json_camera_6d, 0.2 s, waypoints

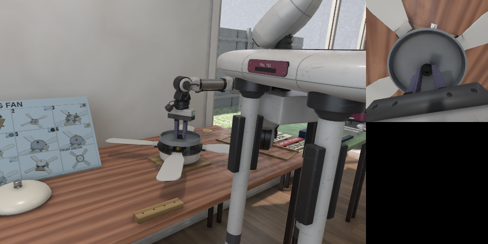R -11 56 1193, -4 97 25, -90 -15 41, 25. Base. Camera 490, 4 -97 -25
{"arm": {"position": [-0.011, 0.056, 1.193], "rotation": [-0.432, 0.209, -0.877, -0.901, -0.148, 0.408], "gripper": 0.025}, "base": [0.000, 0.000, 0.000]}

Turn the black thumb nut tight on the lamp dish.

{"arm": {"position": [-0.011, 0.056, 1.193], "rotation": [-0.252, 0.233, -0.939, -0.967, -0.105, 0.233], "gripper": 0.040}, "base": [0.000, 0.000, 0.000]}
